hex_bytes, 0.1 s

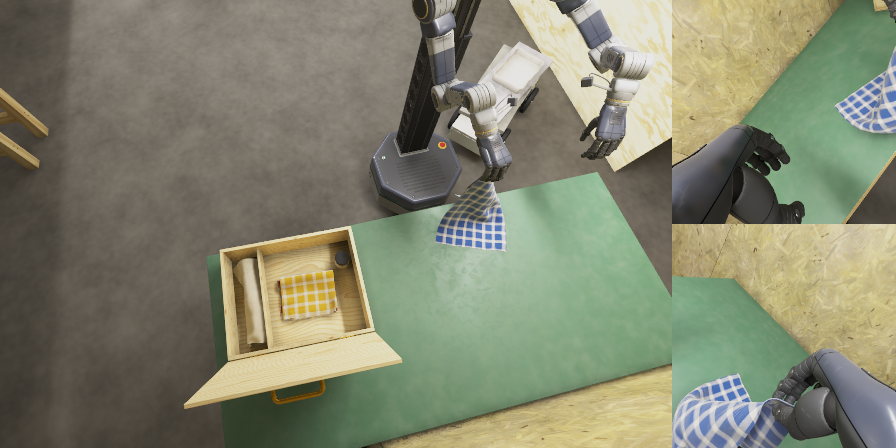R 464 947 561, 8 98 -16, 45 -18 -87, 0, tips 15 42 123, 21 57 126, 5 54 125, -12 50 121, -28 52 110. L 764 937 653, 0 100 0, 10 0 100, 46, tips 15 -16 124, 21 -77 125, 4 -77 125, -13 -78 122, -28 -80 109. Base. Camera 2060, 0 92 39, 100 0 0

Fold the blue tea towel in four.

7848478457F97FC827FFF80080080080080080080080080080080080080080080080080080080080080084F800800800800800800800800800800800800800800800800800800
